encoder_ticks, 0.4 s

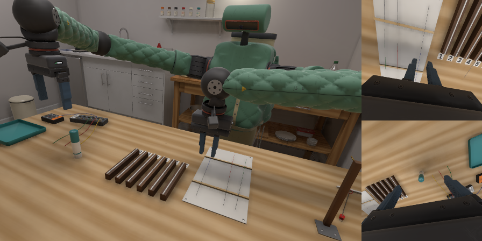R joints 105 44 -93 85 -80 98 -138, 874 -293 202, 0 0 -100, 0 -100 0, 110. L joints 102 41 -97 119 97 -86 -95, 651 93 70, 0 0 -100, 14 -99 0, 26. Torso joints 482. Camera 1138 262 382, -80 -45 -39, -51 86 7
3248,2550,987,3020,1139,3164,474,110,3205,2517,939,3404,3156,1072,968,26,482

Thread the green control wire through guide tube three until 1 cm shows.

3247,2550,987,3019,1139,3164,474,110,3194,2620,932,3388,3133,1063,846,26,483
